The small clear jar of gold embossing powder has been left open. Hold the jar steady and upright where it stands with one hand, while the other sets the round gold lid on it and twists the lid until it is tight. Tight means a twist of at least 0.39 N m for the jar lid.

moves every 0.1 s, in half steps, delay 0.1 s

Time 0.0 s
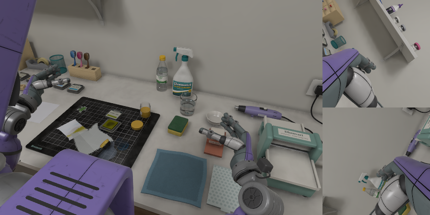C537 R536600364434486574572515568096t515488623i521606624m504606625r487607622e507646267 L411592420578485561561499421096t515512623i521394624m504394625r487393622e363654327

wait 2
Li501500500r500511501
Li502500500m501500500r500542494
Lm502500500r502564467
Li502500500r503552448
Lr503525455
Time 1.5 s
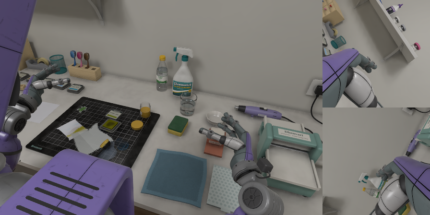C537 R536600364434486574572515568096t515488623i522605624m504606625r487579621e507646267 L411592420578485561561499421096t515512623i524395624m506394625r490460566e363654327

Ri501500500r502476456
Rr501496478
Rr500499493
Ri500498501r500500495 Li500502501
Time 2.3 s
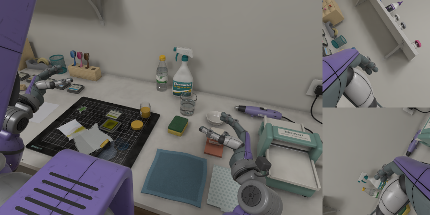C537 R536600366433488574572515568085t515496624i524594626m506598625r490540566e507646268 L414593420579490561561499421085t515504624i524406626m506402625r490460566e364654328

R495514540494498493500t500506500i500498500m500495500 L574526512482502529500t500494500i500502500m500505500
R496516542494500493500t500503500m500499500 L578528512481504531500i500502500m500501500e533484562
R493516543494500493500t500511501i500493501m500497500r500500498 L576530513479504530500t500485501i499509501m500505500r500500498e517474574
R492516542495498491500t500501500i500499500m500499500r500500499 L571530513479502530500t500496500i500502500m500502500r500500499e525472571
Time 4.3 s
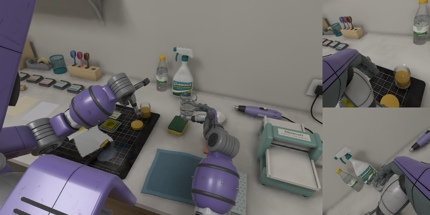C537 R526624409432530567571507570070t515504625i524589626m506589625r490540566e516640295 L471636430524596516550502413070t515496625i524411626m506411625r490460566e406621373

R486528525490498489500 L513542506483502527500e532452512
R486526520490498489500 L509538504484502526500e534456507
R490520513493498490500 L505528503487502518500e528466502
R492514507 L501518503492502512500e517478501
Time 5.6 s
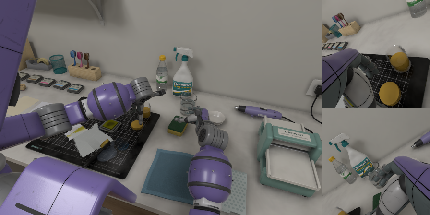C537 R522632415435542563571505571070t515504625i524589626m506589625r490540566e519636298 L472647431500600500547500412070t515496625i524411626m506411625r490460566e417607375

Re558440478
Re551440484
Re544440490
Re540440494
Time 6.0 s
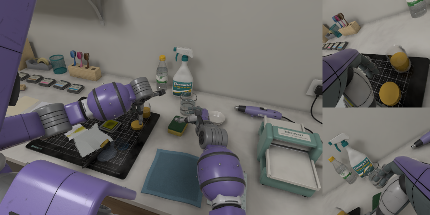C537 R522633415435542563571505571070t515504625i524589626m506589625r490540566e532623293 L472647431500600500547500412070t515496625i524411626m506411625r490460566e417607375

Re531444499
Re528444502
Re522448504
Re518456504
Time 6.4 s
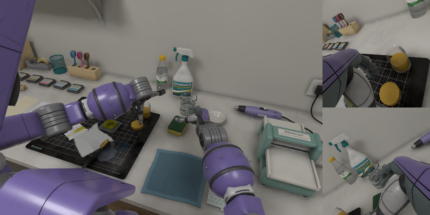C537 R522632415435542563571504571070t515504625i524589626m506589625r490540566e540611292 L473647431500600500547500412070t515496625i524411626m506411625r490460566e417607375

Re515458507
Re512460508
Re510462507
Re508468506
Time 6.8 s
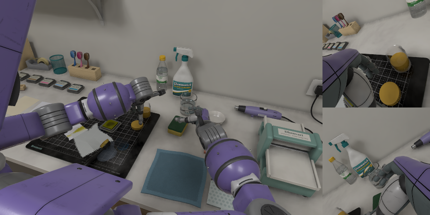C537 R522632415435542563571504571070t515504625i524589626m506589625r490540566e543601294 L472647431500600500547500412070t515496625i524411626m506411625r490460566e417607375

Re507472510
hold
hold
hold
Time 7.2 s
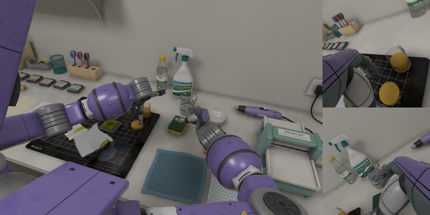C537 R522632415435542563571504571070t515504625i524589626m506589625r490540566e544596295 L473647431500600500547500412070t515496625i524411626m506411625r490460566e417607375

R500500500
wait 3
R500498500 L500498500
Re504494502 Le500506504
Re506496501 Le499512506
Re505504498 Le498514508
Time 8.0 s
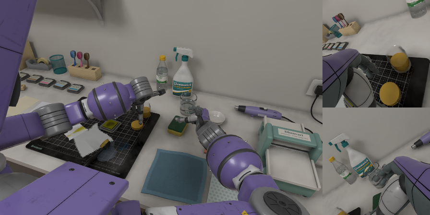C537 R522632415435542563571505571070t515504625i524589626m506589625r490540566e545595295 L473646431500600500547500412070t515496625i524411626m506411625r490460566e417608376

Re505508498 Le500514509
R500498500e505508498 L500498500e500518509
Re506510496 Le500520509
Re506512496 Le502522510
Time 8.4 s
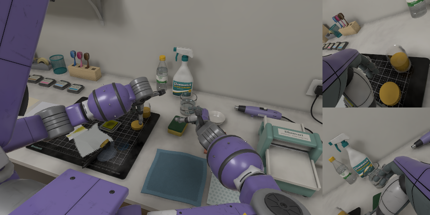C537 R522632415435542563571505571070t515504625i524589626m506589625r490540566e546597295 L472647431500600500547500412070t515496625i524411626m506411625r490460566e416611377

Re506514496 Le501524512
Re506516496 Le503524512
Re506518496 Le503522512
Re506520496 Le504524511
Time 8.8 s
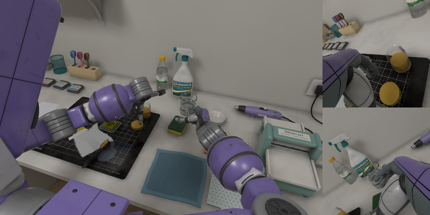C537 R522632415435542563571505571070t515504625i524589626m506589625r490540566e547600294 L472646431500600500547500412070t515496625i524411626m506411625r490460566e417617380

Re503520497 Le499514517
Re503522497 Le490494526
Re503522497 Le484482530
Re503522497 Le487482527
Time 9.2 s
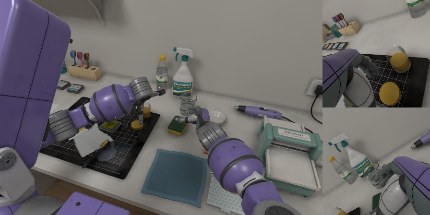C537 R522632415435542563571505571070t515504625i524589626m506589625r490540566e548605294 L473646430500600500547500412070t515496625i524411626m506411625r490460566e416619384

Re503526497 L500500500e489488524
R500500500e503526497 Le493492519
Re503524499 L500500500e495494515
R500500500e503520499 Le495494511
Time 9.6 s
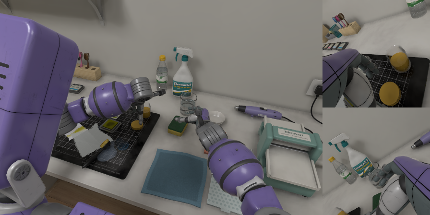C537 R522632415435542563571505571070t515504625i524589626m506589625r490540566e549610293 L473647430500600501547501412070t515496625i524411626m506410625r490460566e414616389

Re502518501 Le496496509
Re502516501 L500502500e497498505
Re502514501 Le498500504
R500502500e502508501 Le498500504
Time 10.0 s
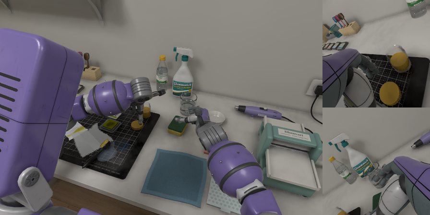C537 R522632415435542563571505571070t515504625i524589626m506589625r490540566e550614293 L472647430500600500547500412070t515496625i524411626m506410625r490460566e413616391

R500504500
hold
hold
hold
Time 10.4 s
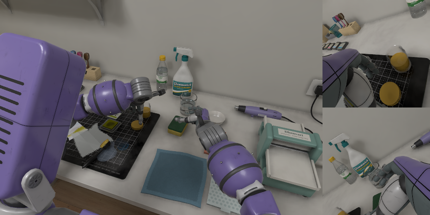C537 R522632415435542563571504571070t515504625i524589626m506589625r490540566e550615293 L472646431500600500547500412070t515496625i524411626m506410625r490460566e413615392

hold
L502504501
L502510505
L500520509e497500501
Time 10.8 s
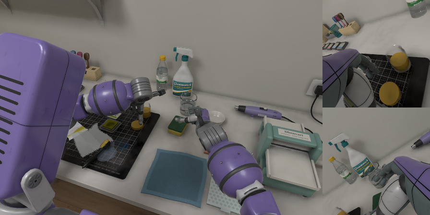C537 R522632415435542563571505571070t515504625i524589626m506589625r490540566e550615293 L473647431500600500547500412070t515496625i524411626m506410625r490460566e413616391

L500534509498500499500e497502503
L501544507e492502503
L500544504e492504503
L501536503e497508501
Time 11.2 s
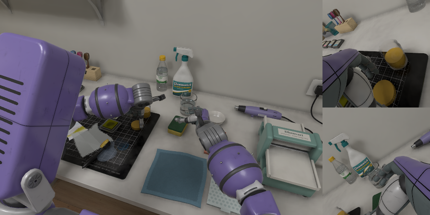C537 R522633415435542563571505571070t515504625i524589626m506589625r490540566e550615293 L473655432500600500547500412070t515496625i524411626m506410625r490460566e412616392

L500526500
L500516500
L500508500
R500500500
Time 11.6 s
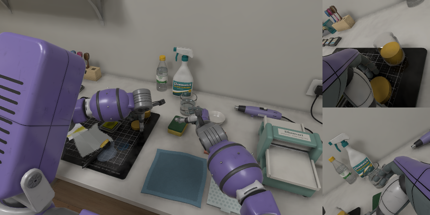C537 R522632415435542563571505571070t515504625i524589626m506589625r490540566e550615293 L473660433500600500547500412070t515496625i524411626m506411625r490460566e411618392

Lt500498500i500502500m501503500
Lt500492500i500508500m501509500
Lt500488500i500511500m500512500
Lt500498500i500501500m500501500
Lt501487499i500506500m500505500r500500498
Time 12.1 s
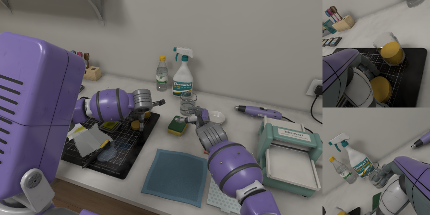C537 R522632415435542563571505571070t515504625i524589626m506589625r490540566e550615293 L473660433500600500547500412062t515492625i524415626m507415625r490460566e412618392

Lt502476496i499512499m500511498r500500497
Lt502468493i499517498m500517497
Lt501476495i499514498m499514497r500500497
Lt500479496m500514497r500500497
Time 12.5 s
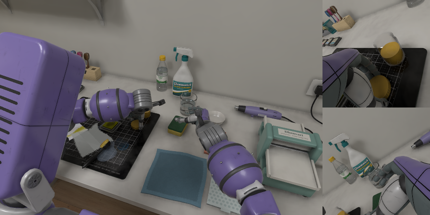C537 R522632415435542563571505571070t515504625i524589626m506589625r490540566e550615293 L473660433500600500547500412046t516481624i524421626m506420625r490460564e412618392

Lt500483497i499510499m500511498
Lt500487498i499507499m500509499r500500497
L500502500t500493499i499504500m500506499
L500494500t500495499i500503499m500505499r500499497
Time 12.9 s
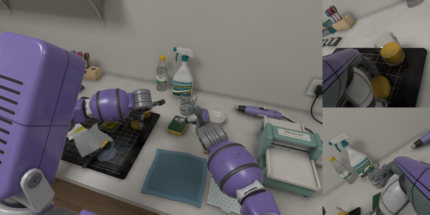C537 R522632415435542563571505571070t515504625i524589626m506589625r490540566e550615293 L473660433500600500547500412046t515482624i524422625m506421625r490460560e411618392

R499502502 L500482500t500496500i500502500m500504500e500480500
R491506509 L500462500500502500500t500496500i500501500r500498500e502462501
R481512518 L500448500500504500500t500493499i499502500m500504499e498450499
R464522534 L500438500500510500500t500492499r500499500e492446498
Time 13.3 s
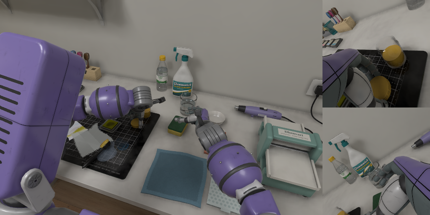C537 R521633415434542563571505571070t515504625i524589626m506589625r490540566e550615294 L473655433500600500547500412048t515485625i524422625m506421626r490459558e411614392

R449530549 L501434503500514500500e490452498
R441538556 L503442508500514500500i500503500m500505499
R437542559 L507448519500514500500t500491499r500500499
R439538560 L513468530500514500500i500504500
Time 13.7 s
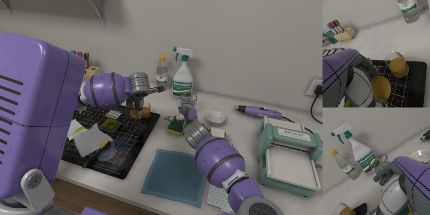C537 R513638423434542563570505571070t515504625i524589626m506589625r490540566e548619306 L473643433500600500540500408048t515484624i523422625m506421625r490458558e410604391

R440536558 L516486536500512500500r500499498
R445536552 L514498531500508500500t500492499i500503499
R451532544 L510500520500504500500
R466520531 L505500509t501493499
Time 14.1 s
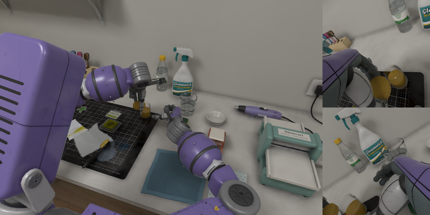C537 R498648437434542563570505571070t515504625i524589626m506589625r490540566e542627321 L476637440500600499531500405047t515484624i524422626m506421625r490457556e414602389

R480512519 Lt501492499r500500501
R491506509 Lt501491499i499503500
hold
hold
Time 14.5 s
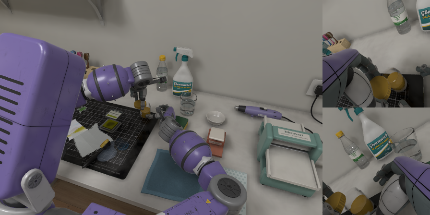C537 R493651442434542563571505571070t515504625i524589626m506589625r490540566e538630327 L477637441500600499530500405047t516484624i524422625m506421625r490457556e415602389

Lt500491499r500500499
R500500500
R496502505i500501500m500499500
R489508510t500507500i500498500m500496500r500500499 L501502503
R480514519t500501500i500500499m500499500r501500500e485502524 L502502505
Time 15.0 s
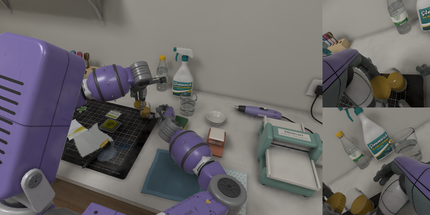C537 R493651442435542563571505571070t515504625i524589626m506589625r490540566e538630327 L477637441500600500530500405047t515484624i523422625m506421625r490457556e415602389

R470520528t500505500i500499500m500497500r500500499e478506534 L503502508500502500500
R468520531t500498500m500501500r500500501e473514536 L503502508
R471522530t500498500i500499500 L505502509500502500500
R478514523t500503500i500496500m500495500 L505502509500504500500
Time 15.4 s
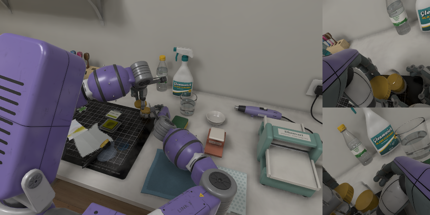C537 R486655448434542563571505571064t515508625i524589626m506587625r490540566e533632333 L477638443500600499529500404047t515484624i523422625m506421625r490457556e416602388

R483512514t500503500m500495500 L505504509
R490504507i500496500m500495500 L502504510500504500500
Rt500503500i500496500m500495500 L505502509
R500500500t500503500i500496500m500495500 L505502509501504498500
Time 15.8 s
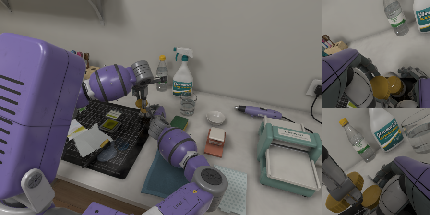C537 R483657452434542563571505571059t515510625i524585626m506583625r490540566e530634337 L478639445500600499527499404047t515484624i523422625m506421625r490457556e417603388

Rt500503500i500495500m500495500 L505502509
Rt500504500i500495500m500495500 L504504511500502500500
Ri500495500m500495500 L505502509500504500500
Rt500504500i500495500m500495500 L505502509
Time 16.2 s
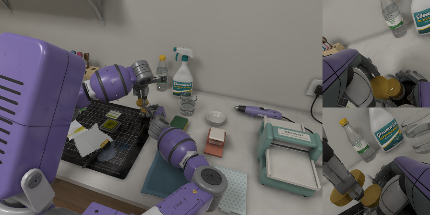C537 R483657452435542563571505571050t515513625i523579626m506577625r490540566e530635337 L479639447500600499524499403047t515484624i523422625m506421625r490457556e419603387

Rt500499500i500495500m500499500 L502502510500504500500
Ri500494500 L505504509
Ri500494500 L505504509502502501500
Ri500494500 L505502509502504501500
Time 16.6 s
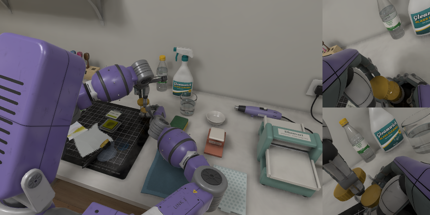C537 R483657452435542563571505571047t515513625i523574626m506575626r490540566e530635337 L480640449500600499522499402047t515484624i523422625m506421625r490457556e421603386

Rt501513498i500495498m500494498r500500498 L504502511500504500500
Rt502526495i499491497m500488496r500500497 L504502511
Rt503535492i498486496m500485495 L503502508500502500500
Rt502532492i498485496r500500497 L502502505
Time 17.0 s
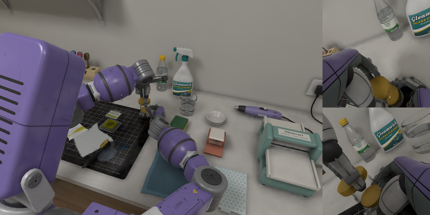C537 R483657452435542563571505571043t515514624i524571625m506573625r490540565e530635337 L481640451500600499519499402047t515484624i523422625m506421625r490457556e424604384

Rt502533492i498483496m499484495r500500497 L503502503501502498500
Rt502532492
Rr500500497 L499500502
hold
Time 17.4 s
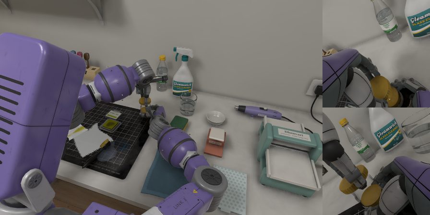C537 R483657452435542563571505571042t515515624i524571625m506573625r490540561e530635337 L481641452500600500518500402047t515484624i523422625m506421625r490457556e424604384

Rr500501497
hold
L500502500t499491499i500503500
Rr500501498 L503506499
L503510499
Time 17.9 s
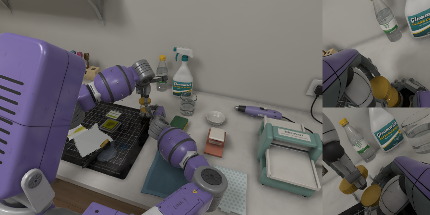C537 R483657452435542563571505571042t515515624i524571625m506572625r490541558e530635337 L481641452501600500518500402047t515484624i524422625m506421625r490457556e424604384

L501512498
Rr500501499 L501514498t500492499
L500516500
L500512500
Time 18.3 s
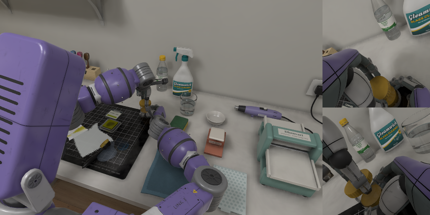C537 R483657452435542563571505571042t515515624i524571625m506572625r490542556e530635337 L482644452500600500518500402047t515484624i524422625m506421625r490457556e424606385

L500508500
L500506500499520502500
L500504500499556502500t500493499r500501501e427504539
L499504502498584499500
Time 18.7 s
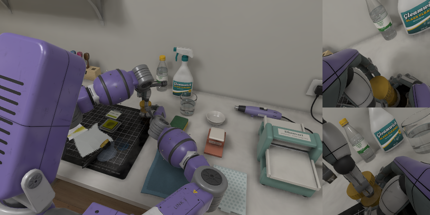C537 R483657452435542563571504571042t515515624i524571625m506572625r490543556e530635337 L482645452499600500506500400047t515484624i524422625m506421625r490457556e421607386

L498504499498598499500
L500504500498604499500t500491499e435520525
L500504500498598499500t500490499r500499500
L500504500500592500500
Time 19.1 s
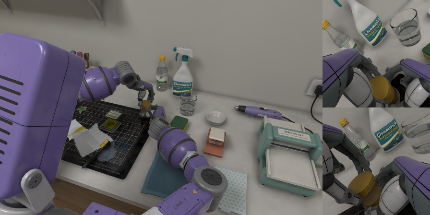C537 R483657452435542563571504570042t515515625i524571625m506572625r490543556e530635337 L482645452499600500438499421047t516484624i524422625m506422625r490458557e404610394

L499504502501578498500t499490499r500499499
L499504502499560497500
L500504500498536499500t498491499
Rt501533491
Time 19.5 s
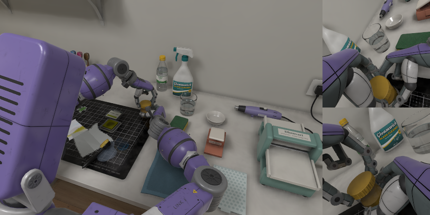C537 R483657452435542563571505570042t516515624i524571625m506572625r490543556e530635337 L481645452500600500408500462047t516484624i524422625m506422625r490457556e407612394

hold
hold
Lt499495500i500502500m500503500
Lt500499500i500501500m500501500
Lt500501500i500499500m500499500
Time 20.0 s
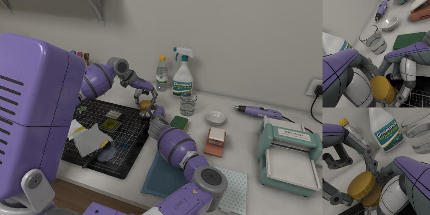C537 R483657452435542563571505570042t515515624i524571625m506572625r490543556e530635337 L481645452500600500406500465048t516485624i524422625m506422625r490457556e409611393

Lt500501500i500498500m500498500
Lt500501500i500497500m500497500
Lt500502500i500497500m500497500
Lt499507500i500494500m500494500r500501502
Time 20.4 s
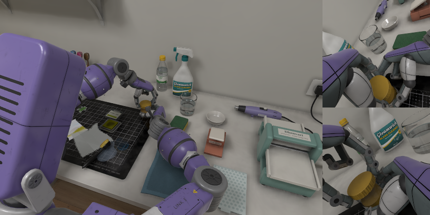C537 R483657452435542563571505571042t515515624i524571625m506573625r490543556e530635337 L481646452500600500406500465052t516486624i524420625m506419625r490457556e409611393

Lt499506500r500501505
Li500496500r500501505
Lr500501505
L500500500500490500500r500501505
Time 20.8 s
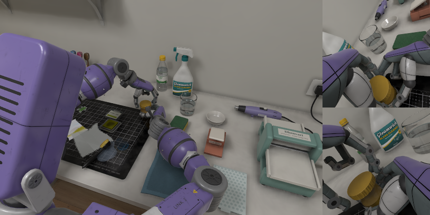C537 R483657452435542563571504571042t515515624i524571625m506573625r490543556e530635337 L481646452500600500406500465063t515492625i524415625m506414625r490458560e409611393

L500500500500460500500r500501504
L500500500500434500500r500501503e458496514
L500500500500418500500r500501502
L502500501500406500500
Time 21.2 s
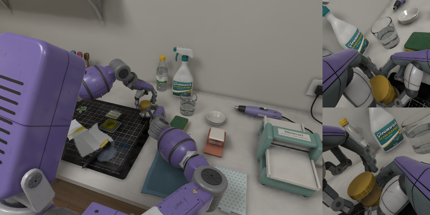C537 R483657452435542563571504571042t515515624i524571625m506573625r490543556e530635337 L481646452499600500424499435064t515493624i524414625m506414625r490459565e403612395

L502500501500398500500
L502498501500396500500
L501498498500406500500
L501498498502426501500
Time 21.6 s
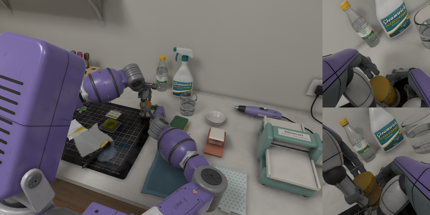C537 R483657452435542563571504571042t515515624i524571625m506573625r490543556e530635337 L481646452500600499480499402064t515493624i524414625m506414625r490460566e411608392

L500500500502456501500
L499502497500480500500
hold
L500500500
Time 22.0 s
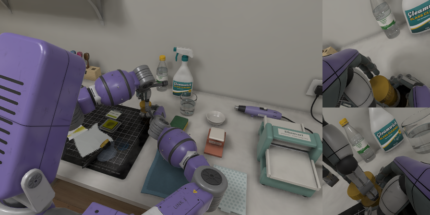C537 R483657452435542563571504571042t515515624i524571625m506573625r490543556e530635337 L481646452500600500519500402064t515493624i524414625m506414625r490460566e423607385

Lt500495500i500505500m500505500
hold
L500500500i500505500m500505500
Lt500496500i500505500m500505500
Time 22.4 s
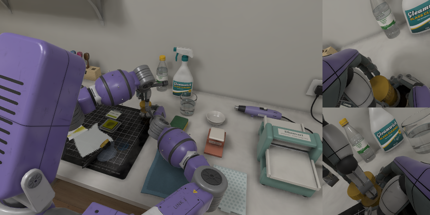C537 R483657452435542563571504571042t515515624i524571625m506573625r490543556e530635337 L481646452500600500518500402055t515489624i524418625m506418625r490460566e423607385

Lt500496500
Lt500496500
Lt500495500i500503500m500502500
Lt501484498i499508499m500507499r500500497
Lt501475495i499513498m500512497
Lt501479496i499510498m500510497r500500497
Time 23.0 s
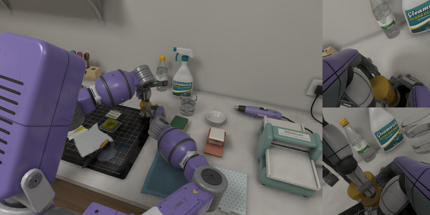C537 R483657452435542563571504571042t515515624i524571625m506573625r490543556e530635337 L481646452500600500518500402049t515485625i524422626m506421625r490460566e423607385

L500500500500520500500t501482497i499510499m500510498r500500497e467494518
L500502500500560500500t501488498i499508499m500508499r500500497
L499502502498592499500t500492499i499505499m500505499r500500497
L500502500498606499500t499494499i499504499m500504499r500500497
